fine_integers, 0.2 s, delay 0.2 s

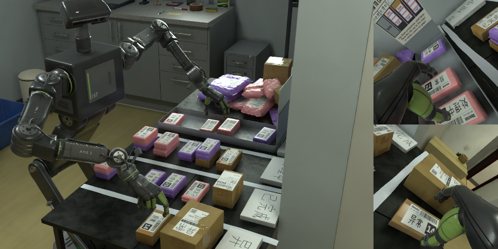R 545 -255 98, 8 2 -100, 99 14 8, 85, tips 15 -3 125, 24 96 126, 6 96 126, -10 41 63, -22 40 57. L 342 511 104, 8 3 -100, -98 -18 -8, 83, tips 15 2 124, 24 -97 126, 7 -96 125, -10 -40 67, -22 -39 60. Base. Camera 1377 -1248 1073, -51 74 -45, 83 56 -2
54486,-25489,9804,20244,23376,998,8470,1529,-337,12472,2369,9621,12572,640,9645,12571,-980,4122,6272,-2199,4016,5658,34168,51058,10438,-23598,19652,-678,8344,1524,216,12439,2372,-9655,12568,652,-9603,12534,-992,-3994,6652,-2161,-3931,5980,0,0,0

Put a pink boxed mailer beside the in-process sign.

54284,-25493,17322,20260,23396,953,8464,1521,-383,12475,2371,9598,12575,638,9621,12573,-980,4009,6613,-2085,3972,5894,30329,51241,6521,-23805,19409,-663,8351,1519,305,12504,2368,-9729,12568,650,-9577,12532,-994,-3997,6681,-2122,-3962,5949,-3,-2,0
